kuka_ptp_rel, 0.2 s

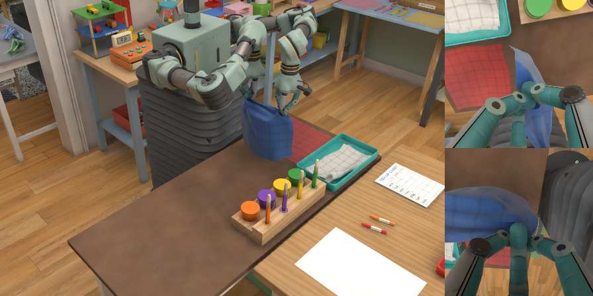R joints 97 19 -68 123 -122 136 89, 333 -58 238, 0 -1 -100, -85 52 -1, 9, tips 0 -5 144, 0 9 142, 21 -13 130. L joints 110 2 -95 75 -105 110 -39, 493 -69 239, 0 -1 -100, 25 -97 1, 11, tips 0 13 143, -13 8 137, -9 -6 143. Torso joints 260. Base. Camera 1139 -1188 1009, -52 62 -59, 77 63 -1

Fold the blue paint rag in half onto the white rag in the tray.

R: PTP_REL {A1 1.81, A2 0.19, A3 -1.67, A4 -2.54, A5 0.99, A6 -1.28, A7 -7.27}
R: GRIP(17.9)
L: PTP_REL {A1 0.31, A2 2.19, A3 -0.16, A4 -0.18, A5 -0.12, A6 0.44, A7 2.92}
L: GRIP(9.0)
